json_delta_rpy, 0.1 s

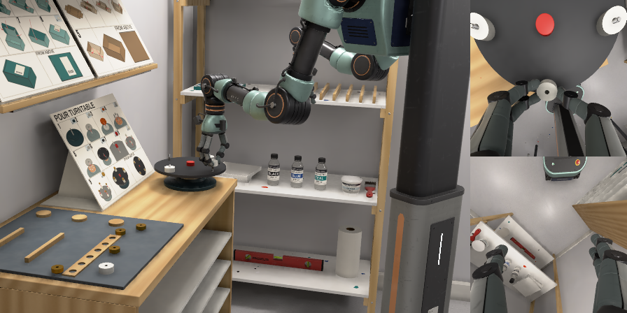R 594 -181 227, 0 0 -100, 0 100 0, 126, tips 0 -75 146, 12 74 147, -12 74 147. L 466 290 97, 1 0 -100, 15 -99 0, 22, tips 0 19 145, 12 -21 147, -12 -19 146. Base. Camera -1066 1407 595, 76 -60 -25, -61 -79 3

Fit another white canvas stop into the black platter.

{"left": {"position": {"x": 0.1, "y": 0.5, "z": -6.3}, "grip": 0.05}}
